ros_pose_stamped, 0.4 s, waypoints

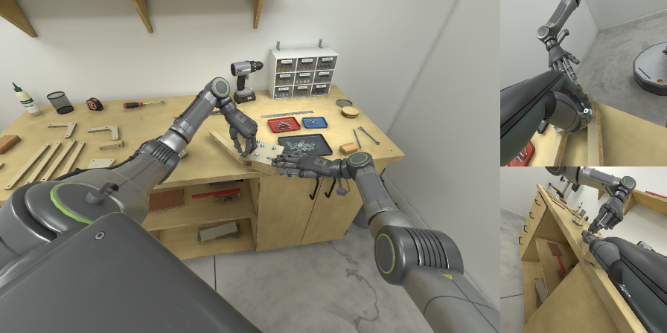R 682 244 910, -3 39 -92, -10 92 39, 27, tips 66 123 89, 30 164 123, 5 173 131, -20 166 123, -47 145 104. L 642 467 982, 0 0 -100, -11 99 0, 8, tips 17 -42 147, 28 -68 149, 7 -68 148, -12 -51 67, -26 -50 61. Camera 123 52 1545, 58 42 -70, 59 -81 0
right_pose: {position: {x: 0.6817, y: 0.2438, z: 0.9101}, orientation: {x: 0.052, y: -0.979, z: -0.197, w: 0.007}}
right_gripper: {position: 0.0275}
right_thumb: {thumb_x: 0.0663, thumb_y: 0.1232, thumb_z: 0.0890}
right_index: {index_x: 0.0300, index_y: 0.1642, index_z: 0.1232}
right_middle: {middle_x: 0.0051, middle_y: 0.1727, middle_z: 0.1308}
right_ring: {ring_x: -0.0198, ring_y: 0.1659, ring_z: 0.1229}
right_little: {little_x: -0.0471, little_y: 0.1447, little_z: 0.1037}
left_pose: {position: {x: 0.6418, y: 0.4673, z: 0.9822}, orientation: {x: 0.053, y: -0.999, z: -0.002, w: 0.001}}
left_gripper: {position: 0.0082}
left_thumb: {thumb_x: 0.0170, thumb_y: -0.0421, thumb_z: 0.1472}
left_index: {index_x: 0.0283, index_y: -0.0682, index_z: 0.1487}
left_middle: {middle_x: 0.0073, middle_y: -0.0680, middle_z: 0.1482}
left_ring: {ring_x: -0.0120, ring_y: -0.0506, ring_z: 0.0669}
left_little: {little_x: -0.0262, little_y: -0.0496, little_z: 0.0609}

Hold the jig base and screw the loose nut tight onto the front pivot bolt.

right_pose: {position: {x: 0.6811, y: 0.2431, z: 0.9062}, orientation: {x: 0.050, y: -0.982, z: -0.185, w: 0.009}}
right_gripper: {position: 0.0122}
right_thumb: {thumb_x: 0.0664, thumb_y: 0.1231, thumb_z: 0.0891}
right_index: {index_x: 0.0303, index_y: 0.1650, index_z: 0.1223}
right_middle: {middle_x: 0.0031, middle_y: 0.1637, middle_z: 0.1378}
right_ring: {ring_x: -0.0195, ring_y: 0.1656, ring_z: 0.1229}
right_little: {little_x: -0.0472, little_y: 0.1450, little_z: 0.1039}
left_pose: {position: {x: 0.6401, y: 0.4678, z: 0.9826}, orientation: {x: 0.388, y: -0.922, z: -0.001, w: 0.002}}
left_gripper: {position: 0.0176}
left_thumb: {thumb_x: 0.0181, thumb_y: -0.0380, thumb_z: 0.1472}
left_index: {index_x: 0.0284, index_y: -0.0738, index_z: 0.1488}
left_middle: {middle_x: 0.0072, middle_y: -0.0724, middle_z: 0.1490}
left_ring: {ring_x: -0.0120, ring_y: -0.0482, ring_z: 0.0762}
left_little: {little_x: -0.0261, little_y: -0.0477, little_z: 0.0659}
